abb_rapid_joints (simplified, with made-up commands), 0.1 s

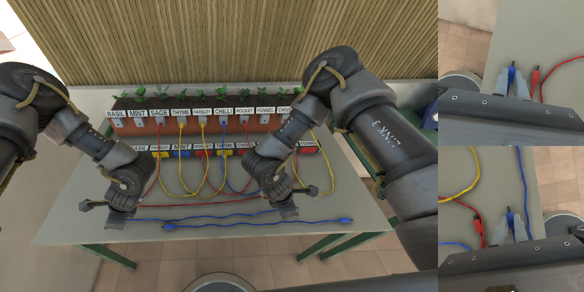R joints 97 6 -140 126 -71 -9 116, 360 -275 41, 0 -48 -88, -100 1 0, 13. L joints 96 11 -142 124 -72 -14 107, 379 311 34, 3 48 -88, 100 -5 1, 13. Torso joints 751. Base. Camera 129 -8 645, 66 -6 -75, -10 -100 0
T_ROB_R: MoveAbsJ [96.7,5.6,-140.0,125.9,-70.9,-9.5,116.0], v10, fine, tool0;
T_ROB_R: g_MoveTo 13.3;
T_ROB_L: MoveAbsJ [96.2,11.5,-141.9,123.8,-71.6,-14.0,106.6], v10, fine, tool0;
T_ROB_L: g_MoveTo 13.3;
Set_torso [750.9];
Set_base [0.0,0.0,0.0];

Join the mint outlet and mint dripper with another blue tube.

T_ROB_R: MoveAbsJ [103.5,3.4,-136.8,132.9,-72.4,-6.9,117.5], v300, fine, tool0;
T_ROB_R: g_MoveTo 0.3;
T_ROB_L: MoveAbsJ [101.1,10.6,-140.2,130.5,-73.6,-14.1,107.3], v300, fine, tool0;
T_ROB_L: g_MoveTo 0.0;
Set_torso [753.7];
Set_base [0.1,0.0,0.0];
